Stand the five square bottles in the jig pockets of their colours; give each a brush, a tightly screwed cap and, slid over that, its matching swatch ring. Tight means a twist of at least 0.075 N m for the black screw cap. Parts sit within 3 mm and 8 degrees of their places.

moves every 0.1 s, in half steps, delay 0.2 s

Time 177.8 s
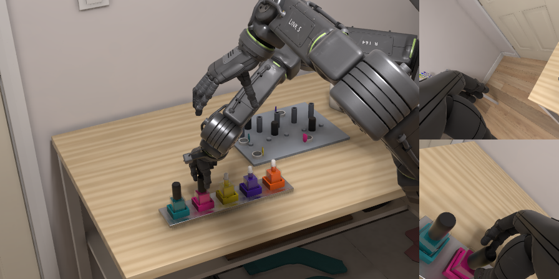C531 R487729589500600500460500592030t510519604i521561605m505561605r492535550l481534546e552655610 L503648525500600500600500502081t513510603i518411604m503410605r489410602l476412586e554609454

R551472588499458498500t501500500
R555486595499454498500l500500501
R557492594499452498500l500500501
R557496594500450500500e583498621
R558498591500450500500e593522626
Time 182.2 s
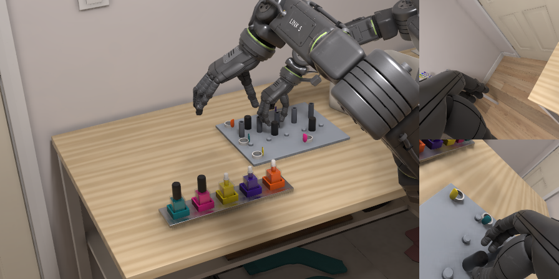C531 R536738671500600500406500465028t512519604i520560605m505559605r492534555l482533550e624665669 L503648525500600500600500502081t513510603i518411604m503410605r489410602l476412586e554609454

Rt500504500i500496500m500495500
Rt500504500i500495500m500495500
Rm500495500
Rt500499500i500495500m500499500
Rt500503499i499499500m500498499
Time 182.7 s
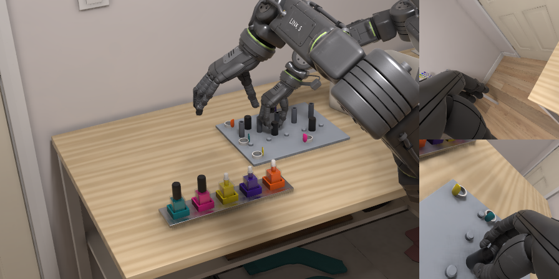C531 R536740671500600500406500465017t513524604i520554605m505553606r492534555l482533550e623666669 L503648525500600500600500502081t513510603i518411604m503410605r489410602l476412586e553609454

Rt501508498i499498499m500497498r500500499l500500499
R503488498t501513497i499498499m500495498r500500497l501500498
R503468498t501510498m500496499
R501436497i499496499l501500498
R501400497t500508498m500495498r500500498l500500498
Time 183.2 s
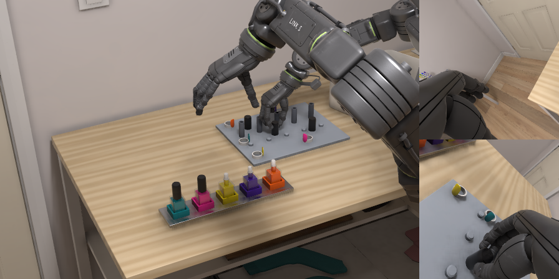C531 R536740671500600500406500465015t513525604i520553605m505552605r492534554l482533549e623666669 L503648525500600500600500502081t513510603i518411604m503410605r489410602l476412586e553609454

R494390483500494500500r500500498
R483402457500480500500
R470430427500466500500t500510497i499495498m500494497r500500498l501501498e470474497
R460456407500456500500t500511497i499494498r500500498
R456474396500452500500r500500498
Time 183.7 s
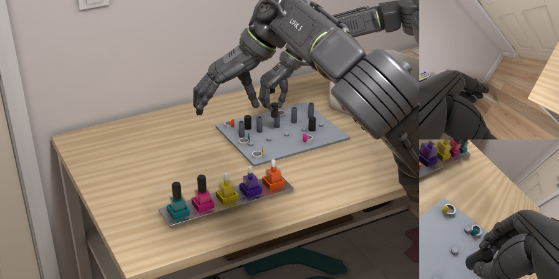C531 R535723669500600500407500462015t513525604i520553605m505552606r492533551l482533546e627662669 L504648525500600500600500502081t513510603i518411604m503410605r489410602l476412586e553609454

R455484392500450500500r500501498l500500498
R457490390500450500500i500495499
R457490390498450501500e417490483
R457492390498450501500
R455492392498450501500r500501499l500501500
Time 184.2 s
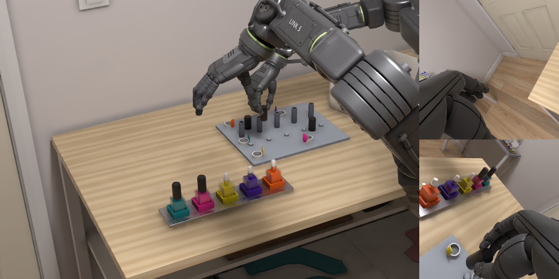C531 R526717650500600500424500435015t512525604i520553605m505551605r492534549l482534544e614659668 L503648525500600500600500502081t513510603i518411604m503410605r489410602l476412586e554609454

R455492392500450500500
R455492392500450500500
R455492392500452500500e405502455
R455492392498452501500e402500447
R457494390498450501500
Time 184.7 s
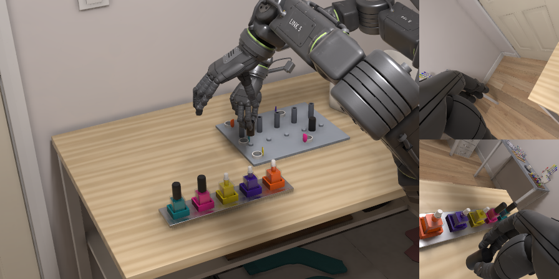C531 R516716628500600500451500413014t512525604i520552605m505551605r492535548l482534543e596658663 L503648525500600500600500502081t513510603i518411604m503410605r489410602l476412586e554609454

R457496390498450501500t501512496r499501499l500501499
R456502393500450500500
R457510395500454500500
R466518413501460502500
R477526439499472503500e450520444
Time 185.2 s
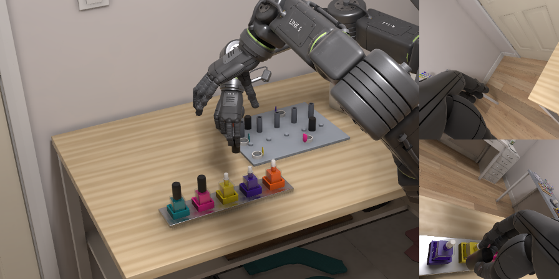C531 R506715607501600500484500401014t512526604i521552605m505552605r491536547l482535543e577659651 L503648525500600500600500502081t513510603i518411604m503410605r489410602l476412586e554609454

R489526467
hold
hold
hold
hold
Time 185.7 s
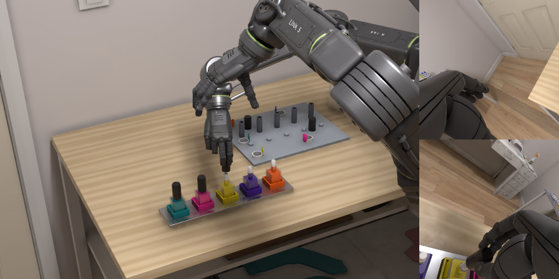C531 R501720594500600500503500400014t513526604i521553605m505552605r491536547l482535542e567663641 L503648525500600500600500502081t513510603i518411604m503410605r489410602l476412586e554609454

hold
hold
hold
R504500502
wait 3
R503502501
R503508501t502511497i498494498
R503514501
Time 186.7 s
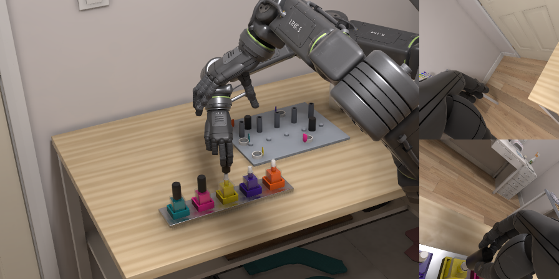C531 R501720595500600500503500400014t513526604i521553605m505552605r491536547l482535542e567663641 L503648525500600500600500502081t513510603i518411604m503410605r489410602l476412586e554609454

R503518501
R503524501
R503526501t500510497i500495498m500495498
R503524501t500508498i500496499m500496499
R502520499
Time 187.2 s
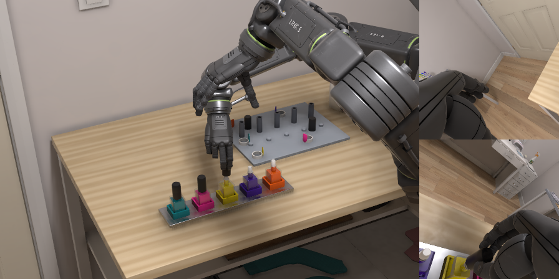C531 R501723595500600500503500400014t513525604i520553605m505552605r491536547l482535542e567665641 L503648525500600500600500502081t513510603i518411604m503410605r489410602l476412586e554609454

R502512499
R502508499
Rt500509498
Rt500511497i499495498
Rt500512496i499494498m499495498
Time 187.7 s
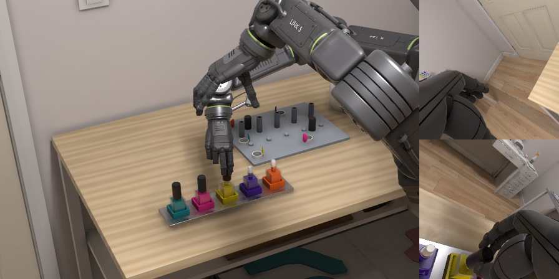C531 R501726595500600499503499400015t513525604i520553605m505551605r491536547l482535542e566667641 L503648525500600500600500502081t513510603i518411604m503410605r489410602l476412586e554609454

hold
Rt501512497
Rm500496499
R503504501502524499500t501514496i498494498m500495499
R503504501502568499500i498493498e531474540
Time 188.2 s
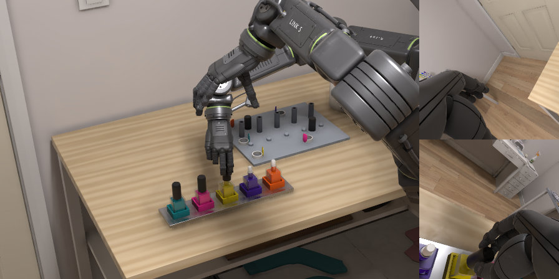C531 R501727595500600499503499400014t513525604i521552605m504551605r491536547l482535542e566667641 L503648525500600500600500502081t513510603i518411604m503410605r489410602l476412586e554609454

R503506501502608499500
R503504501501630502500e543412540
R503500498498626504500
R505498497495600503500e503382477
R505498497495574503500
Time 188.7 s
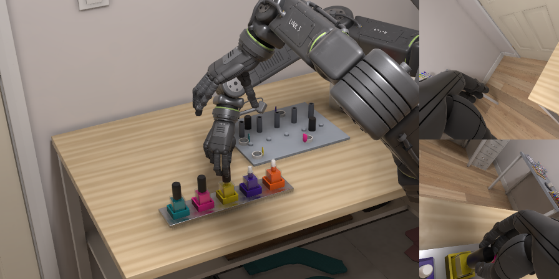C531 R501728595501600502457502410013t512526604i520553605m504551606r491536547l482535542e572661647 L503648525500600500600500502081t513510603i518411604m503410605r489410602l476412586e554609454

R503498498497556502500
R503498501498550501500e475404420
R505500501499546498500
R506500499499548498500
R505502497499574498500e507566547
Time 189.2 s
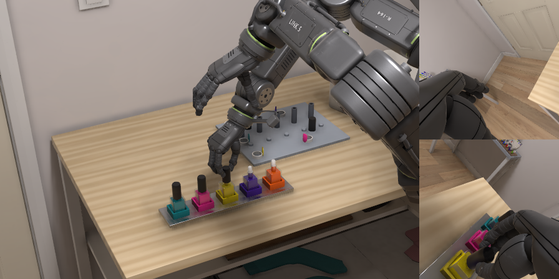C531 R501728595499600500416500446013t511526604i520552605m504551606r491536547l482535542e570637637 L503648525500600500600500502081t513510603i518411604m503410605r489410602l476412586e554609454

R502500499500608500500t504514496m500494497e503590552
R498500504499636503500
R498500504500642504500t504511497i499494498m500494498e459554471
R498498501500610504500t501504499i500497499m500498499
R502496499502560503500t499500500i500501500m500501500
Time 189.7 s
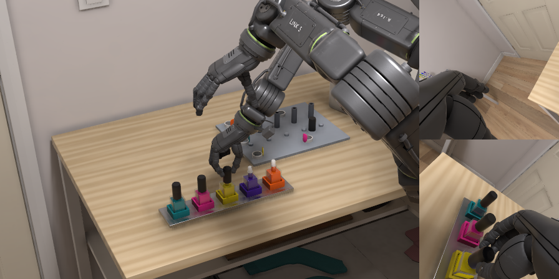C531 R502728594502600500400502499013t511526604i520553605m504551605r491536547l482535542e570644641 L503648525500600500600500502081t513510603i518411604m503410605r489410602l476412586e554609454

R503498501501488502500t499499500m500502500
R504500502502424499500t500498500i500502500m500502500e529498536
R503502505499380498500t500498500i500502500m500503500e548504560
R506502506499362498500t500496500i500504500m500504500
R503498505498372501500t500497500i500503500
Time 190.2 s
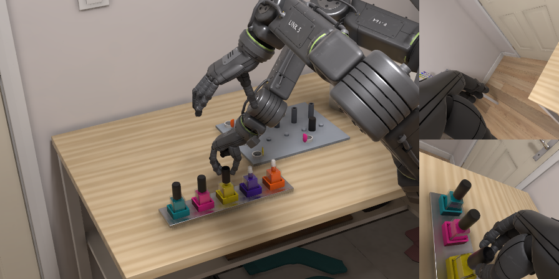C531 R501728594500600500404500529017t510524604i520554605m504553606r491536547l482535542e567647639 L503648525500600500600500502081t513510603i518411604m503410605r489410602l476412586e554609454

R498496504498390504500t500499500e517506520
R494494501497406507500e514556531
R493496500498408504500e520614544
R498500501499394503500t501500500m500502500r500500501l500499501
R503502505498378501500t502499500m501501500r500498505l501498504
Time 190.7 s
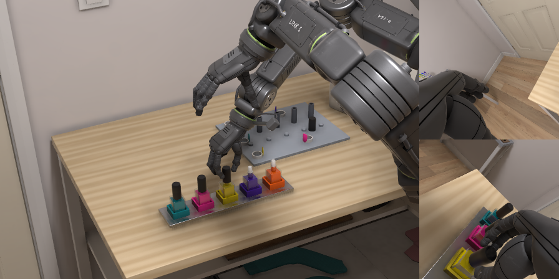C531 R502728595502600501414502448024t510521604i520558605m504557606r491536547l482535542e573648646 L503648525500600500600500502081t513510603i518411604m503410605r489410602l476412586e554609454

R504502502496364500500l500499503
R503500498494370501500r500499503l501498503e448564441
R503498493494406501500r500500502l500499504
Rt501503500i500496500m500495499r500500504l501499504
R503498498t500504500i500495500m500494499
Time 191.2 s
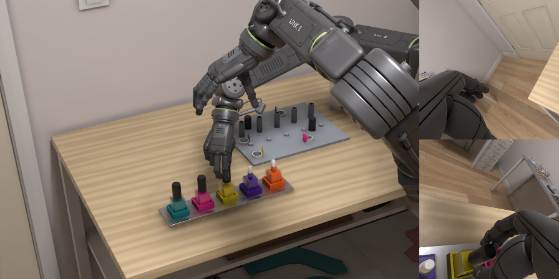C531 R501729595501600501478501402025t512521604i520558605m505558606r491534551l482534546e570670645 L503648525500600500600500502081t513510603i518411604m503410605r489410602l476412586e554609454

Rm500494500
R504502502t500504500i500495500m500495500
R501502502t500501500i499495500m500496500
Ri499499500m500499500
Rt501506499i499498499m500498499
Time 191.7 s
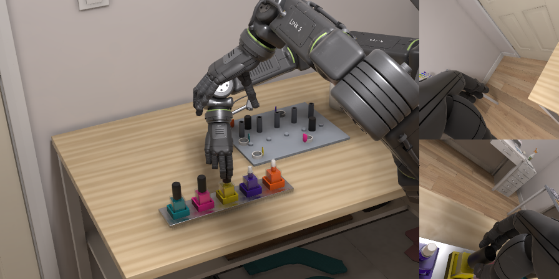C531 R501729595500600499500499400017t512524604i521553605m505552605r491534555l482533550e567671641 L503648525500600500600500502081t513510603i518411604m503410605r489410602l476412586e554609454

Rt501513497i499496498m500496498r500500498l500500498
R503500501t502515495i499493497m500494497
R503500501500532500500r500500498l501500498
R503500501500578500500t501514496i499492498m500492497r500500498l501501498e541474548
R503500501501612502500t501514496r500500498
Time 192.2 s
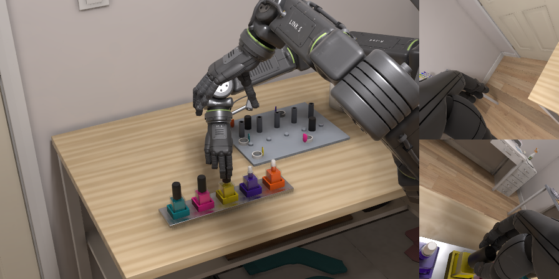C531 R501729595500600500500500400014t513525604i520552605m505551605r491534554l482533548e567671641 L503648525500600500600500502081t513510603i518411604m503410605r489410602l476412586e554609454

R504500502501626502500r500500498l500500498
R503500501498624501500r500500498l500500498e522400517
R504500500497614502500
R506502499497602502500r500500498l500500498e500422488
R508502498497598502500e501482497
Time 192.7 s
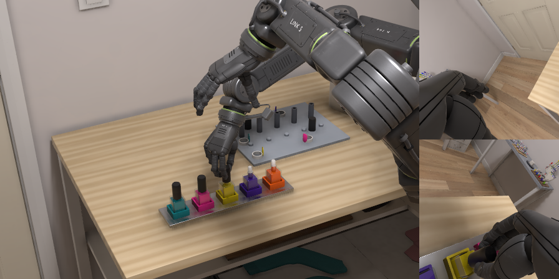C531 R501729595501600502438502422014t512525604i520552605m506551605r492534551l482533546e574661649 L504648525500600500600500502081t513510603i518411604m503410605r489410602l476412586e554609454

R504502500498612501500r500501498l500501498
R501500502499630503500
R500500500500644504500e457530460
R500500500500638504500t502510497i499495499m499494498e446514442
R500498500500600504500t500503499i500499499m500498499
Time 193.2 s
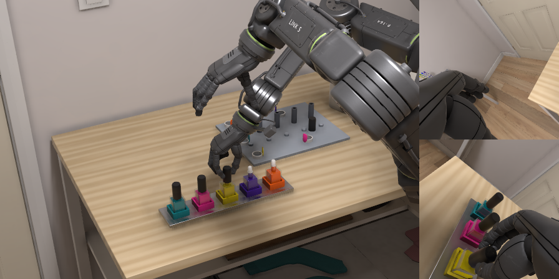C531 R502729595502600501401502486014t511525604i520551605m506551605r492535548l482534543e573655647 L503648525500600500600500502081t513510603i518411604m503410605r489410602l476412586e554609454

R500498500501546502500t500499500i500501500m500501500l500499500
R503500501501472502500t500499500i500502500m500502500
R504500502502412499500t501499500i500502500m500502500e537490541
R505502501500374500500t500498500i500503500m500503500
R504502502500360500500t500496500i500504500m500504500e537470534
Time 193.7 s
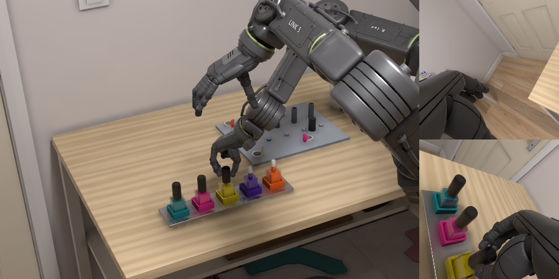C531 R501729595500600500409500541017t511523604i521553605m506552605r492535548l482534543e567656641 L503648525500600500600500502081t513510603i518411604m503410605r489410602l476412586e554609454

R503500501498370501500t500497500
R498496501498386504500t500499500e514490512
R494494501498400504500
R494494501498398504500
R498498501497390502500t501500500i500501500m500501500r500500502l500500502
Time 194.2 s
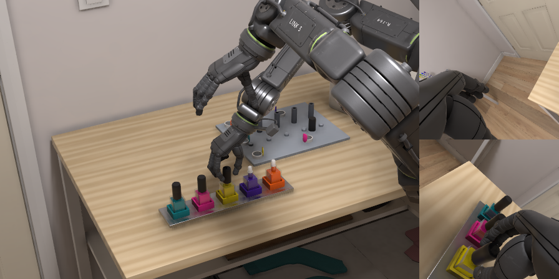C531 R502730595502600501410502457024t511520604i521557605m506557605r492535548l482533543e574652647 L503648525500600500600500502081t513510603i518411604m503410605r489410602l476412586e554609454

R502500499497376502500r500498503l501499503
R503500498496364500500i499501500r500499505l501500505e457582452
R504500495494380501500l501500504
R503498493494418501500r500500503l500500502
Rt501504500i500495500m500495500r500500503l500500502
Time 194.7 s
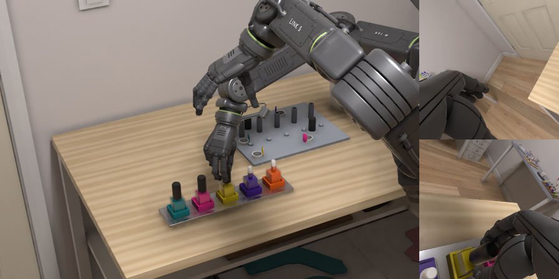C531 R501730596501600502465502406025t512521604i520558605m506558605r492533551l482533546e572668647 L503648525500600500600500502081t513510603i518411604m503410605r489410602l476412586e554609454

R503500498l500500502
Rt500504500i500495500m500495500
Rt500504500i500495500m500495500
R501500502t500499500i500499500m500495500
Rt501501499i500498499m500498499
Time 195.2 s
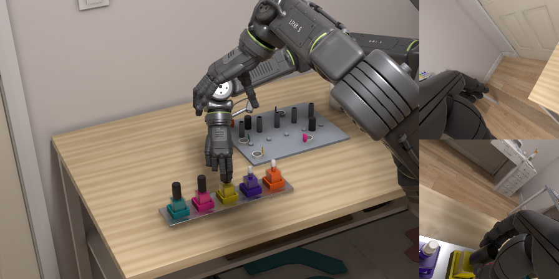C531 R501730595500600499501499400018t513524604i520554606m506553605r492534555l482533550e567672641 L503648525500600500600500502081t513510603i518411604m503410605r489410602l476412586e554609454

Rt501508498i499496498m499497498r500500499l500500499
Rt501514496i499494498m499496497r500500497l501500498
R503500501500508500500t501511497i499496499m500497498
R503500501500546500500i499495499m500497499l501500498
R503500501503590501500t501509498r500500498l501500498e543464551
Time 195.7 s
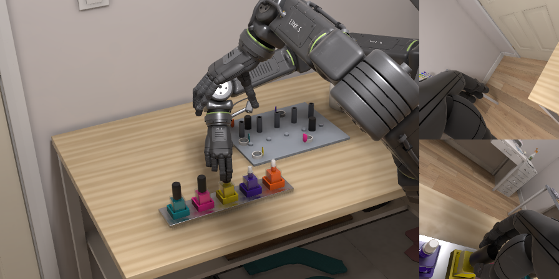C531 R501730595500600499500499400015t512525604i520553605m505551605r492534555l482533549e567672641 L503648525500600500600500502081t513510603i518411604m503410605r489410602l476412586e554609454

R504500502503618501500t501508498i499494498m500496499r500500498
R503500501501628502500t501509498i499493498m500495498r500500498l500500498e532406534
R504500500497618502500t502511497i499492498r500500498l500500498e511382503
R504500500495604503500t502513497i499492498m500494498r500500498e496378479
R507500500497590502500t502513496m500495498r500500498l500500498e494418478
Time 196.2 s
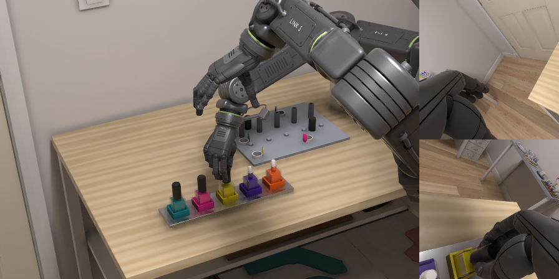C531 R501731595501600502448502415014t512526604i520553605m505551605r492534551l483533546e573665648 L503648525500600500600500502081t513510603i518411604m503410605r489410602l476412586e554608454

R506500499497586499500r500501498e501482497
R506502499498604501500
R503500501499626503500
R500500500500642504500
R499500498500642504500t503509497i499494498m499495498r500501499l500501500e448526445
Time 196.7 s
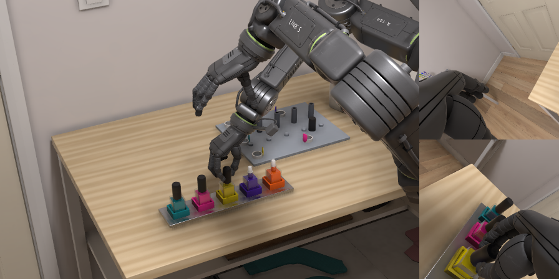C531 R502731595502600501406502466013t511526604i520553605m506552605r492534548l482533544e573651647 L503648525500600500600500502081t513510603i518411604m503410605r489410602l476412586e554609454

R500498500500606504500t501503499i499498499m500498499r500500499
R500496500502554503500t500499500i500501500m500501500r500499500l500499500
R503498501501480502500i500502500m500502500r500499501l500499500
R503500501502418499500t500499500i500502500m500503500e532492537
R504502502501376497500t500498500i500503500m500503500
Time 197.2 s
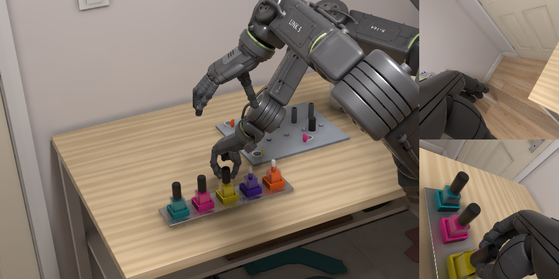C531 R501731595500600500410500544015t510525604i520553605m506552605r492534548l482534544e566656640 L503648525500600500600500502081t513510603i518411604m503410605r489410602l476412586e554609454

R505502501499360498500t500497500i500503500m500504500e537466534
R504500502498372501500
R498496501498390504500t501499500i500502500m500502500r500500501l500500501e509474504
R494494501498406504500e512524516
R494496501498408504500r500500501
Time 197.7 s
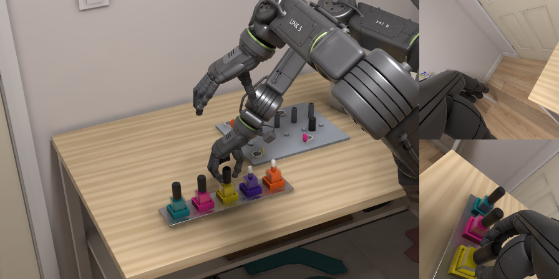C531 R502732595502600501404503474022t510522604i521557605m505557605r492534549l482533544e572652646 L503648525500600500600500502081t513510603i518411604m503410605r489410602l476412586e554609454

R498498501497400502500t501499500r500500503l501500501
R501500502497386502500m500501500r500500503l500501503
R503500498496372500500t501499501r500499503
R505500497496368500500r500500502l500500503
R504498495494400501500r499500503l501500503e451542443
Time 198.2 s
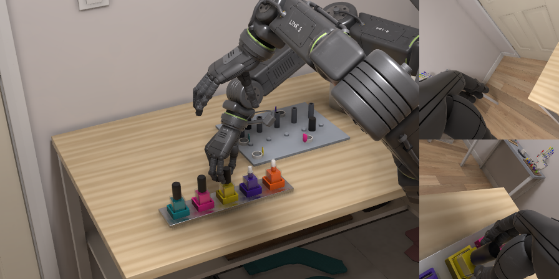C531 R501732595501600502442502419024t511521604i520558605m505558605r492534551l482533546e574664649 L503648525500600500600500502081t513510603i518411604m503410605r489410602l476412586e554609454

R504498495496440500500t501502500i499497500m500498500
R503500498498476501500t501506500i499495500m500496500
Rm500496500l500500501
Rt500505500i500495500m500496500
Rt500499500i500499500m500496500
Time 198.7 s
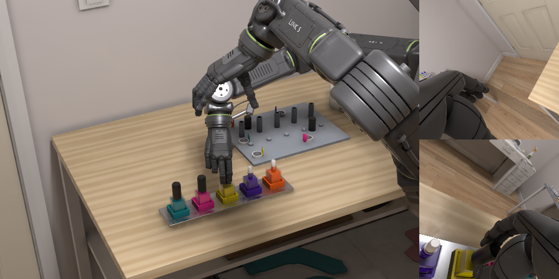C531 R501732595500600499500499400021t512523605i520556605m505557605r491533555l482533550e567673641 L503648525500600500600500502081t513510603i518411604m503410605r489410602l476412586e554609454

Rt500499500m500495501
Rt500504499i500497499m500499500
Rt501511497i500495499m500499499r500501499l500500499
Rt501512497r500500497l501500498
R503500501500524500500t501513497i499494499m499497498
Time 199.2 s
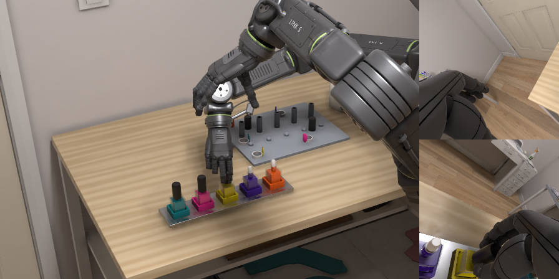C531 R501732595500600499500499400017t512524605i520554605m506552606r491533555l482533550e567673641 L503648525500600500600500502081t513510603i518411604m503410605r489410602l476412586e554609454

R501502502501568502500t501511497i499494498m499495498r500500498l501500498
R501502502503606501500i498493498r500500498l501500498e545460555
R503500501501622502500t502511497r500500498
R504500500498622501500t503513496i498492498m500494498r500500498l500500498e522396521
R504500500497608502500t503514495i499491497r500500498l500500498
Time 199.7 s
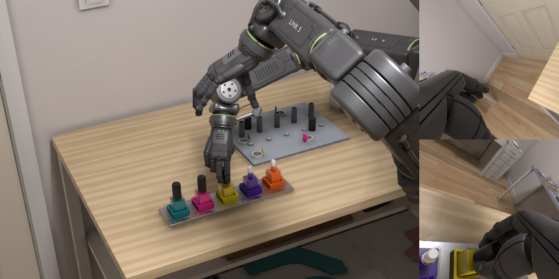C531 R501732595500600501473501404014t512527604i521553606m505553605r491534552l482533548e571671646 L503648525500600500600500502081t513510603i518411604m503410605r489410602l476412586e554609454

R504500500496596500500t502515495r500500498e489392474
R504500500496586500500r500501498l500500498
R504502500497590499500r500501498
R504500500498608501500
R500500500499628503500
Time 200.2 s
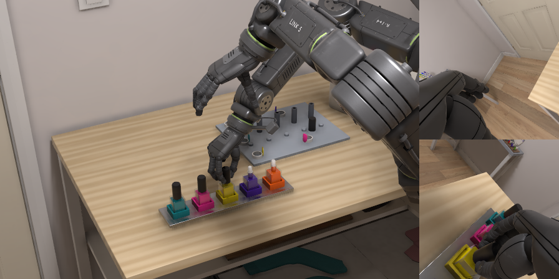C531 R501732595501600501415501448013t512527604i521553605m505552605r492534549l482533545e572651646 L503648525500600500600500502081t513510603i518411604m503410605r489410602l476412586e554609454

R498500501500644504500e458546462
R498500501501634506500t503509498i498495499m500496499l500501500
R500498500502592503500t500502500i500499500m500499500l500501500
R501498502502532503500t500499500i500501500m500501500l500499500
R501498502500464500500t500499500i500502500m500502500l500499500e516494518
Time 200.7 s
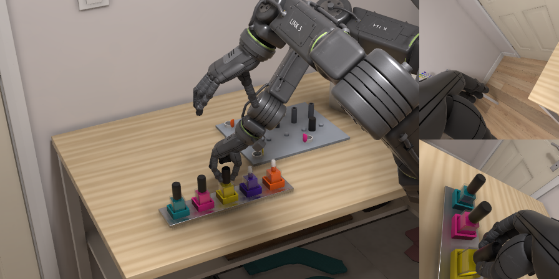C531 R501733595501600499404501528013t511527604i521553605m505553605r492534548l482533544e568656642 L503648525500600500600500502081t513510603i518411604m503410605r489410602l476412586e554609454

R502500503500410500500t500499500i500503500m500503500
R504500502500378500500t500498500i500503500m500503500e544474546
R504498502500372500500t500497499i500504500m500503500
R503496501498386501500r500500501l500500501
R500496500498402501500
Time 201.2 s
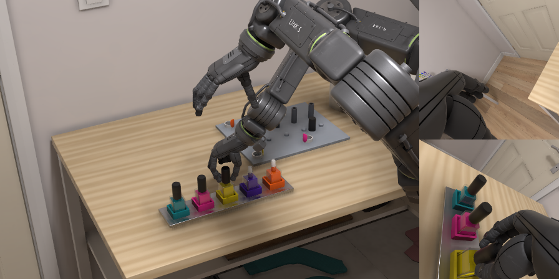C531 R501733595501600500400501509019t511524605i521555605m505556605r492534548l481533544e570656644 L503648525500600500600500502081t513510603i518411604m503410605r489410602l476412586e554609454

R496494500498414504500t501499500r500499502l501500503e504508507
R495494499498414504500r500499502l501500503
R496496500498406504500t501499501r500499503
R501498502498394501500i499500500l500500502
R503500501496380500500t501500500l500500502
